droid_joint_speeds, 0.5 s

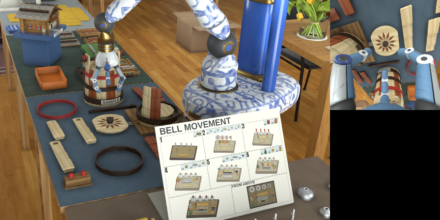R joints 21 29 -22 110 13 47 16, 388 -267 177, -4 2 -100, 41 -91 -3, 68, tips 0 -42 146, 36 21 146, -36 21 146. Torso joints 575. Base. Camera 1388 1047 899, -63 -63 -44, -72 69 4

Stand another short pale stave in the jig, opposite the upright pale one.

[-0.10, 0.80, -0.31, -0.92, 0.56, 0.28, 1.76, 0.52, 0.000, 0.000, 0.000, 0.000, 0.000, 0.000, 0.000, 0.000, 0.000, 0.000, 0.000, 0.000, 0.000]
